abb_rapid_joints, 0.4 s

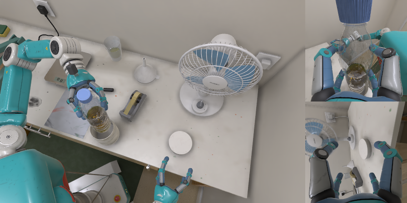R joints 52 39 -31 125 32 -63 -100, 539 -72 960, 76 57 -31, -60 42 -68, 108, tips 0 -61 123, 61 0 123, 0 61 123, -61 0 123. L joints 68 88 -28 112 -21 60 -87, 378 188 1154, 0 -95 -30, -66 -22 71, 81, tips 0 48 123, 47 0 123, 0 -47 123, -50 0 123. Torso joints 303. Camera 453 -73 1660, 18 37 -91, 89 -45 -1
T_ROB_R: MoveAbsJ [51.6,38.9,-31.2,124.6,31.6,-63.5,-100.0], vmax, fine, tool0;
T_ROB_R: g_MoveTo 108.3;
T_ROB_R: Set_thumb [0.0,-61.0,123.1];
T_ROB_R: Set_index [60.9,0.0,122.7];
T_ROB_R: Set_middle [0.0,60.8,123.1];
T_ROB_R: Set_ring [-61.1,0.0,123.0];
T_ROB_L: MoveAbsJ [68.2,87.8,-27.7,111.7,-21.1,59.6,-87.3], vmax, fine, tool0;
T_ROB_L: g_MoveTo 81.4;
T_ROB_L: Set_thumb [0.0,47.7,123.4];
T_ROB_L: Set_index [46.8,0.0,123.0];
T_ROB_L: Set_middle [0.0,-47.1,123.2];
T_ROB_L: Set_ring [-49.8,0.0,123.2];
Set_torso [302.5];

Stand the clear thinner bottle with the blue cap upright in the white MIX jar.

T_ROB_R: MoveAbsJ [51.3,38.9,-31.3,124.6,31.4,-63.3,-100.0], vmax, fine, tool0;
T_ROB_R: g_MoveTo 108.1;
T_ROB_R: Set_index [61.2,0.0,122.8];
T_ROB_R: Set_middle [0.0,60.8,122.9];
T_ROB_R: Set_ring [-60.7,0.0,123.1];
T_ROB_L: MoveAbsJ [63.7,85.5,-24.8,110.7,-15.3,65.0,-97.0], vmax, fine, tool0;
T_ROB_L: g_MoveTo 66.9;
T_ROB_L: Set_thumb [0.0,28.9,121.4];
T_ROB_L: Set_index [11.8,-2.0,114.0];
T_ROB_L: Set_middle [3.0,-10.1,113.2];
T_ROB_L: Set_ring [-13.8,-2.0,115.2];
Set_torso [303.8];
